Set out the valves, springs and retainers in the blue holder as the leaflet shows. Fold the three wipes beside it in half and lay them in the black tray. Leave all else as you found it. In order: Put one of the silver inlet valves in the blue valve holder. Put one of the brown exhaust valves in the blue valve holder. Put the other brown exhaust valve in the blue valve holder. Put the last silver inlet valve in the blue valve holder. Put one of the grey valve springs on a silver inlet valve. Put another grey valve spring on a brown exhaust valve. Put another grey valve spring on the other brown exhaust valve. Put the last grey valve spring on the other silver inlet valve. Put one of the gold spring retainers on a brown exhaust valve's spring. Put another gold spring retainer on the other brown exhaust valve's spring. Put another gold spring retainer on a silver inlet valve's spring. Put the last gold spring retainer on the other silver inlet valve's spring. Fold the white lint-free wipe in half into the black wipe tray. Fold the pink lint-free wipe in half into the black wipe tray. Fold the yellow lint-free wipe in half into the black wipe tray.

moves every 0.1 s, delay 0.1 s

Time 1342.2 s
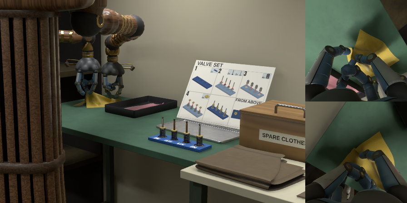C512 R441628922500600500433500425000t500535615i527500679m500493639r472500679e471530824 L411618887500600500425500567000t500508678i537500678m500489679r526500614e315539846

Rt500500506i506500499r494500499
Ri507500500r494500499
Rt500500507i508500501r493500500
Ri509500502r491500501
Ri510500502r490500502
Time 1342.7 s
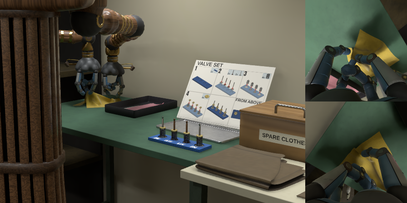C512 R441628922500600500433500425000t500535615i538500678m500493639r463500678e471530824 L411618887500600500425500567000t500508678i537500678m500489679r526500614e315539846

Rt500499505i509500501r490500502
Rt500498504i509500500r490500501
Ri509500500r491500500
R499501499t500499505i509500500r491500500
R499504499t500500506i510500500r491500500
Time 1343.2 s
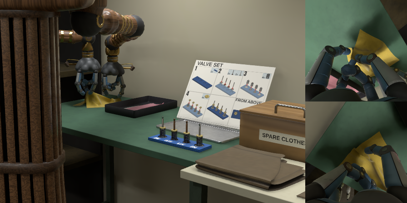C512 R441628922500600500433500425000t500534614i551500679m500493639r449500680e471531825 L411618887500600500425500567000t500508678i537500678m500489679r526500614e315539846

R499507498t500500507i510500500r490500500
R499508498i510500500r490500500e489506503
R499506499i510500500r490500500
R499502499t500499507i510500499r490500499
R499502498t500499504i508500499r492500499
